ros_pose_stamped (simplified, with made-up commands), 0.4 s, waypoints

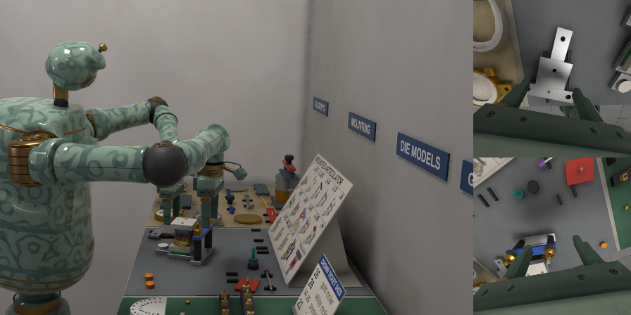R 478 -72 989, -1 1 -100, -26 -97 -1, 77. L 365 197 911, 0 -1 -100, -26 -97 1, 81. Base. Camera 441 -1476 1426, 7 98 -19, 100 -7 3
right_pose: {position: {x: 0.4776, y: -0.0719, z: 0.9892}, orientation: {x: -0.991, y: 0.130, z: 0.005, w: 0.003}}
right_gripper: {position: 0.0774}
left_pose: {position: {x: 0.3651, y: 0.1972, z: 0.9108}, orientation: {x: 0.992, y: -0.129, z: -0.002, w: 0.003}}
left_gripper: {position: 0.0808}
base: {forward: 0.0000, left: 0.0000, turn_left: 0.000}

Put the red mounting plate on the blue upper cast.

right_pose: {position: {x: 0.5648, y: -0.1889, z: 0.9223}, orientation: {x: -0.988, y: 0.152, z: 0.003, w: 0.002}}
right_gripper: {position: 0.0789}
left_pose: {position: {x: 0.3650, y: 0.1973, z: 0.9109}, orientation: {x: 0.992, y: -0.129, z: -0.002, w: 0.003}}
base: {forward: -0.0001, left: 0.0000, turn_left: 0.000}
